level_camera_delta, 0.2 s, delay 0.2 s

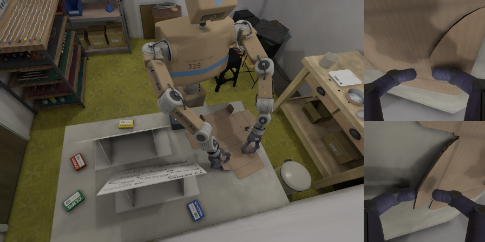R 284 958 308, 51 85 -14, 77 -38 52, 20, tips 0 -19 130, 0 18 131. L 436 958 373, -14 85 -50, 92 30 26, 20, tips 0 18 130, 0 -18 130. Base. Camera 973, 5 85 52, 100 -6 0

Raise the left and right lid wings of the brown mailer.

R521481509500500499499t500501499i500500500 L502507502500500501510t500511506i500499500 B500500500
